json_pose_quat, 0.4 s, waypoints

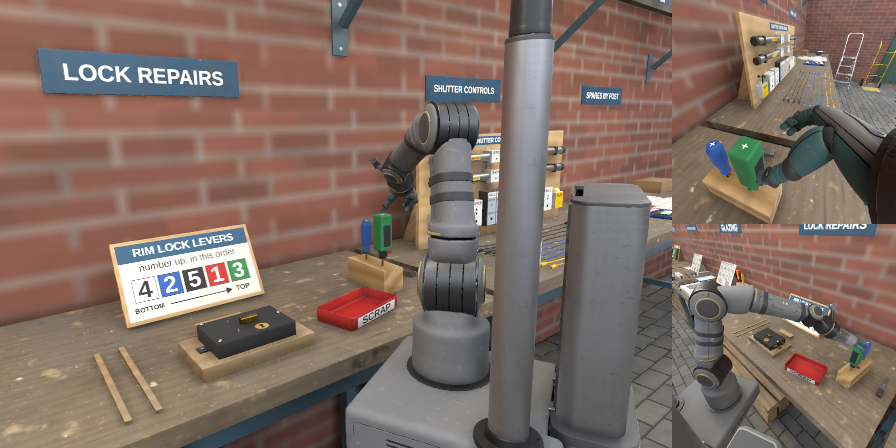R 336 -451 1134, 60 -34 -73, -50 -87 0, 66, tips 13 1 105, 20 79 106, 5 80 105. Base. Camera -126 743 1352, 47 -86 -20, -88 -47 -3
{"arm": {"position": [0.336, -0.451, 1.134], "rotation": [0.095, 0.898, -0.238, 0.357], "gripper": 0.066, "thumb": [0.013, 0.001, 0.105], "index": [0.020, 0.079, 0.106], "middle": [0.005, 0.080, 0.105]}, "base": [0.000, 0.000, 0.000]}

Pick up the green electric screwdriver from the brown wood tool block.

{"arm": {"position": [0.342, -0.453, 1.127], "rotation": [0.095, 0.897, -0.239, 0.360], "gripper": 0.071, "thumb": [0.013, -0.003, 0.104], "index": [0.020, 0.080, 0.105], "middle": [0.005, 0.081, 0.105]}}
